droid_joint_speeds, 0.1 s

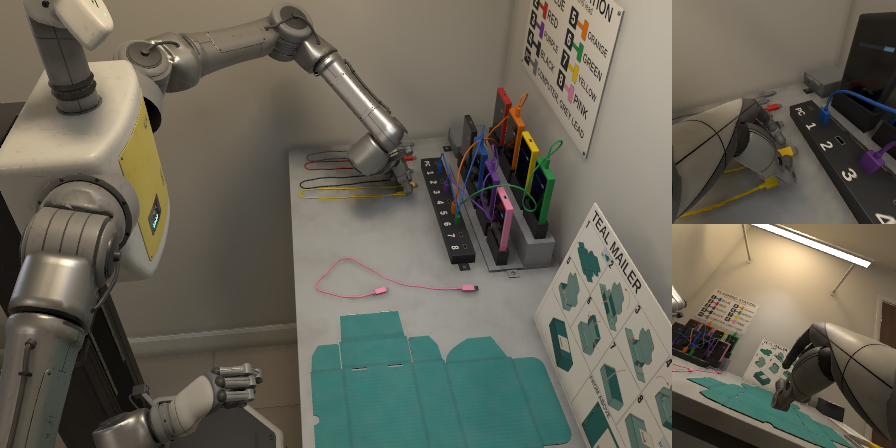R joints -15 68 -69 120 -111 -75 145, 279 -237 98, 84 31 -45, 47 -2 88, 9, tips 17 33 122, 18 68 124, 7 47 81, -11 44 71. L joints 67 59 -95 90 -144 73 -16, 657 408 9, 49 -4 -87, -7 -100 0, 9, tips 17 -33 122, 18 -69 124, 6 -47 80, -11 -43 71. Torso joints 805. Base. Camera 399 -912 1025, 3 76 -65, 100 -8 -4

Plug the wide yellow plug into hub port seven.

[0.01, 0.00, 0.00, 0.00, 0.01, 0.01, -0.01, 0.91, 0.000, 0.000, 0.000, 0.000, 0.000, 0.000, 0.000, 0.000, 0.000, 0.000, 0.000, 0.000, -0.07, -0.09, 0.00, -0.13, -0.04, -0.06, 0.01, 0.92, 0.000, 0.000, 0.000, 0.000, 0.000, 0.000, 0.000, 0.000, 0.000, 0.000, 0.000, 0.000, 0.000, 0.000, 0.000, 0.00]
